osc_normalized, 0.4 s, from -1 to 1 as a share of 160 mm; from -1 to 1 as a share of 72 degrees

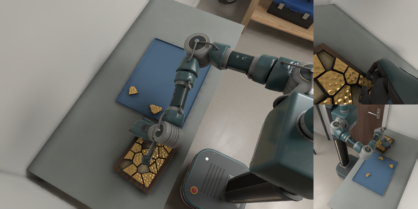R 463 110 886, 0 0 -100, 99 -11 0, 10, tips 17 29 107, 18 63 108, 6 45 62, -10 43 56, -22 42 51. Base. Camera 299 309 1759, 19 -38 -91, -89 -45 0

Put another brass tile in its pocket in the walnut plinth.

[-0.002, -0.003, -0.015, 0.000, 0.000, 0.000, 1.00, 0.000, 0.000, 0.000, 0.000, 0.000, 0.000, 0.000, 0.000, 0.000, 0.000, 0.000, 0.000, 0.000, 0.000, 0.000, 0.000, 0.000, 0.000]
